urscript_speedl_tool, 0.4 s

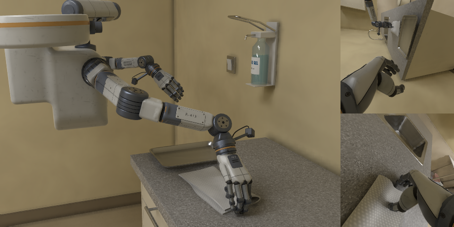R 183 515 954, -7 100 5, 42 7 -90, 56, tips 15 6 125, 21 67 126, 4 87 125, -12 87 122, -27 88 109. L 20 362 1645, 66 74 12, -18 0 98, 41, tips 15 -19 124, 21 -75 125, 4 -75 126, -12 -75 122, -27 -77 109. Camera 532, 0 26 97, 100 1 0

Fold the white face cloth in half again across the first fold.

speedl(in_tool([-0.002, 0.000, -0.001, 0.00, 0.00, 0.00]), a=5) # right
rq_move(122) # right
set_thumb([0.000, 0.000, 0.000]) # right
set_index([-0.001, -0.007, -0.003]) # right
set_middle([0.000, 0.000, 0.000]) # right
set_ring([0.000, 0.000, 0.000]) # right
set_little([0.000, 0.000, 0.000]) # right
speedl(in_tool([0.000, 0.000, 0.000, 0.00, 0.00, 0.00]), a=5) # left
rq_move(148) # left
set_thumb([0.000, 0.000, 0.000]) # left
set_index([0.000, 0.000, 0.000]) # left
set_middle([0.000, 0.000, 0.000]) # left
set_ring([0.000, 0.000, 0.000]) # left
set_little([0.000, 0.000, 0.000]) # left
